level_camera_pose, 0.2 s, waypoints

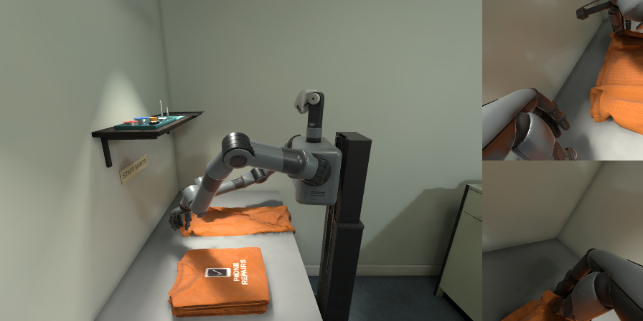R -318 666 1299, -17 98 13, -32 -18 93, 0, tips 15 38 124, 24 52 125, 6 53 126, -13 48 121. L -284 605 924, 1 100 0, 83 -1 -55, 25, tips 17 -26 123, 25 -67 125, 6 -67 124, -14 -68 121. Base. Camera 722, -1 29 96, 100 2 0
R420666575483598513468482593000t500500500i500500500m500500500r500500500 L429651481501600500583499445025t500500500i500500500m500500500r500500500 B500500500

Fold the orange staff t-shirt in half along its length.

R422669579482597517469478593000t505530486i498482492m500489495r500501500 Lm500500501
